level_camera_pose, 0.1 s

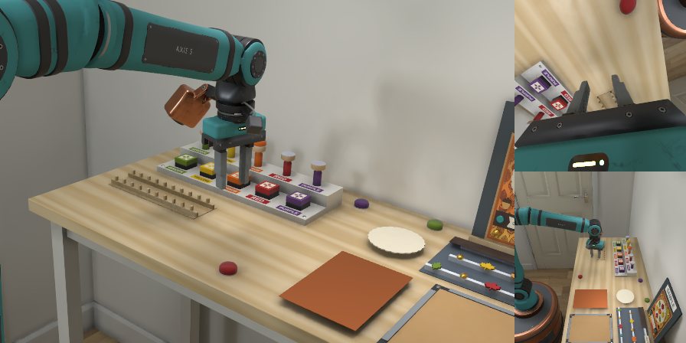R -22 463 1116, 0 100 1, -79 1 -61, 41. Base. Camera 1380, 2 37 93, 100 -5 0
R495616529500600501421501439041 B500500500

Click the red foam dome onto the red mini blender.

R495621509500600500421500439041
